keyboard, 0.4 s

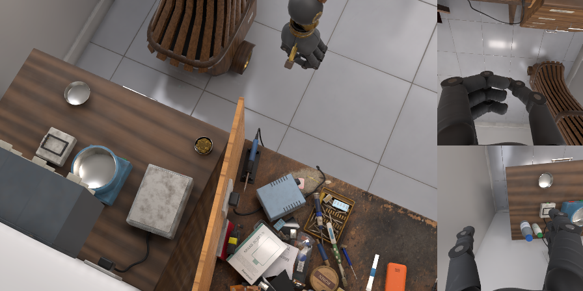R -694 1215 712, 0 100 0, 90 0 -43, 126, tips 0 -75 145, 23 74 147, 0 74 147, -23 74 147. L 138 1343 687, 0 100 0, -90 0 43, 0, tips 0 -1 144, 23 -10 109, 0 -13 112, -23 -10 109. Camera 2329, -4 95 32, 100 5 0

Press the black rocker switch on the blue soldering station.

L> d1 s14 k2 e2 thumb 0 0 1 index 0 0 -1 middle 0 1 -1 ring 0 0 -1
